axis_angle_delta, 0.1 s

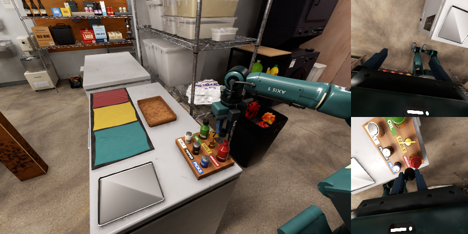R 435 -378 1030, 1 0 -100, -17 -99 0, 28. L 333 311 1184, 0 -1 -100, 1 -100 1, 110. Base. Head -24 36. Camera 110 -35 1405, 74 -33 -58, -41 -91 0

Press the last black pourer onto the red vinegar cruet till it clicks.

right position: -0.6 -2.1 -1.7; rotation: -0.63 0.19 -0.75 0.3; gripper: 0.0
left position: 0.0 0.0 0.0
base: 0.0 0.0 0.0
